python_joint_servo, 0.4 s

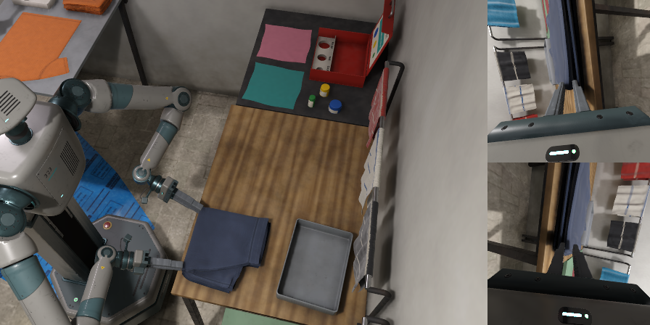R joints 45 41 -108 130 -39 -84 12, 504 -119 857, 92 21 -34, 35 0 94, 20. L joints 51 40 -115 130 -38 -86 17, 511 123 857, 92 -21 -34, -34 0 -94, 20. Torso joints 763. Base. Camera 899 -620 2436, -14 53 -84, 97 22 -2
right.servo_j([0.783, 0.723, -1.883, 2.274, -0.673, -1.465, 0.212])
right.gripper.move(0.020)
left.servo_j([0.889, 0.701, -2.004, 2.260, -0.655, -1.509, 0.295])
left.gripper.move(0.020)
torso.move(0.763)
base.move(0.000, 0.000, 0.000)

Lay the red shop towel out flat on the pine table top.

right.servo_j([0.735, 0.736, -1.907, 2.322, -0.737, -1.512, 0.194])
left.servo_j([0.843, 0.713, -2.031, 2.312, -0.718, -1.565, 0.275])
